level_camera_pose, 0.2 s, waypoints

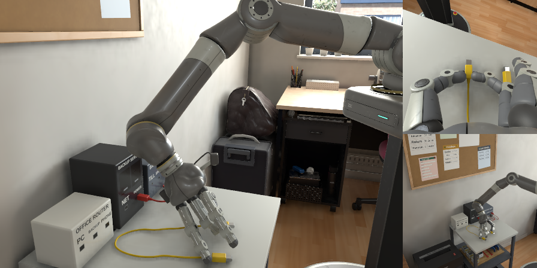R 49 447 693, 63 76 -13, -8 -11 -99, 9, tips 0 -20 156, 30 100 174, 0 13 160, -30 114 165. Base. Camera 468, 0 30 95, 100 -1 0
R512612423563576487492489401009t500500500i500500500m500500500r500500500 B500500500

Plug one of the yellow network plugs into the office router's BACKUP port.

R512609423563576487492490401000t500512494i500491505m500479488r500487508 B500500499
